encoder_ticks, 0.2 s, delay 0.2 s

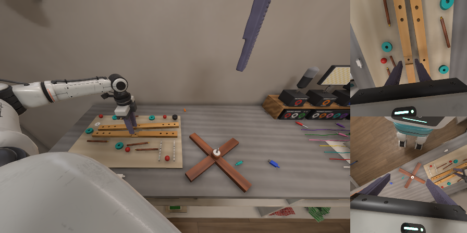R joints 149 2 -110 63 150 -105 59, 372 8 474, 0 0 -100, 0 100 0, 128. L joints 84 89 -92 104 88 -82 -40, 369 494 72, 0 0 -100, 82 57 0, 44. Torso joints 351. Base. Head 36 40. Camera 139 50 529, 62 44 -64, 58 -81 0
3745,2066,800,2762,3749,854,2714,128,3006,3060,999,3226,3051,1115,1590,44,351,0,0,2048,2452,2504

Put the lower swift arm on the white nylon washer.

3745,2066,799,2762,3749,853,2714,128,2998,3053,993,3226,3043,1123,1599,44,351,0,0,2048,2452,2504
